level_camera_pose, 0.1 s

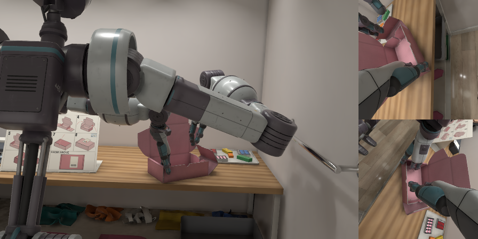R 157 333 1526, 54 81 23, -83 46 31, 29, tips 88 108 107, 43 151 141, 8 162 149. L -119 458 1442, -59 80 -6, -57 -47 -67, 28, tips 89 -108 107, 43 -151 140, 8 -162 149. Base. Camera 1329, 1 17 98, 100 -3 0
R539583631554581523417546531029t500500500i500500500m500500500 L470615610441580494443453433028t500500500i500500500m500500500 B500500500

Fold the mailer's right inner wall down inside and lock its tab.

R539584631552582525416543534029 L468615610441580494442453434028
